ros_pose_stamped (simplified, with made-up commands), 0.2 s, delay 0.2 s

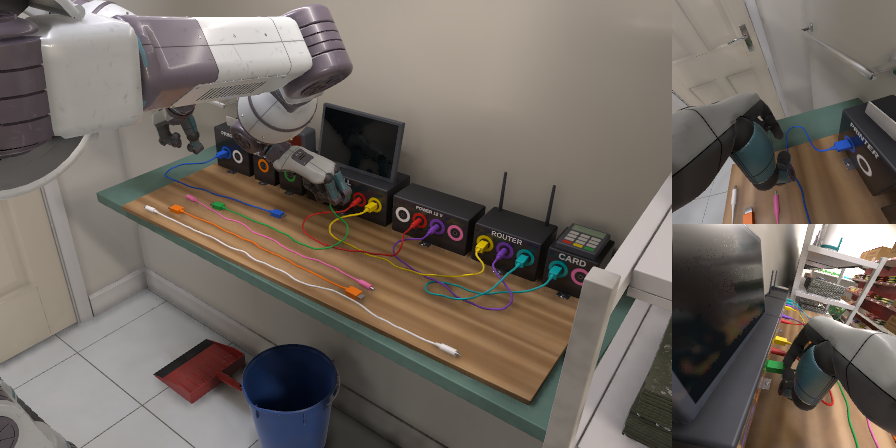R 735 -48 52, 33 -25 -91, -9 -97 23, 0, tips 22 49 131, 27 68 137, 9 55 79. L 627 353 115, 28 5 -96, 12 -99 -2, 13, tips 24 -35 133, 26 -82 135, 9 -54 93. Base. Camera -223 -839 730, 66 55 -51, 64 -77 0
right_pose: {position: {x: 0.7351, y: -0.0480, z: 0.0525}, orientation: {x: 0.977, y: -0.026, z: 0.173, w: 0.123}}
right_gripper: {position: 0.0000}
right_thumb: {thumb_x: 0.0217, thumb_y: 0.0490, thumb_z: 0.1311}
right_index: {index_x: 0.0272, index_y: 0.0679, index_z: 0.1368}
right_middle: {middle_x: 0.0090, middle_y: 0.0554, middle_z: 0.0789}
left_pose: {position: {x: 0.6265, y: 0.3526, z: 0.1146}, orientation: {x: -0.988, y: -0.060, z: -0.142, w: 0.017}}
left_gripper: {position: 0.0132}
left_thumb: {thumb_x: 0.0244, thumb_y: -0.0347, thumb_z: 0.1330}
left_index: {index_x: 0.0256, index_y: -0.0822, index_z: 0.1354}
left_middle: {middle_x: 0.0086, middle_y: -0.0543, middle_z: 0.0926}
base: {forward: 0.0000, left: 0.0000, turn_left: 0.000}

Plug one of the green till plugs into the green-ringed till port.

right_pose: {position: {x: 0.7353, y: -0.0467, z: 0.0518}, orientation: {x: 0.978, y: -0.020, z: 0.169, w: 0.123}}
right_gripper: {position: 0.0005}
right_thumb: {thumb_x: 0.0268, thumb_y: 0.0649, thumb_z: 0.1211}
right_index: {index_x: 0.0330, index_y: 0.0442, index_z: 0.1211}
right_middle: {middle_x: 0.0090, middle_y: 0.0555, middle_z: 0.0789}
left_pose: {position: {x: 0.6302, y: 0.3533, z: 0.1106}, orientation: {x: -0.988, y: -0.060, z: -0.139, w: 0.017}}
left_gripper: {position: 0.0133}
left_thumb: {thumb_x: 0.0242, thumb_y: -0.0341, thumb_z: 0.1333}
left_index: {index_x: 0.0255, index_y: -0.0824, index_z: 0.1355}
left_middle: {middle_x: 0.0086, middle_y: -0.0544, middle_z: 0.0928}
base: {forward: 0.0012, left: 0.0001, turn_left: 0.001}
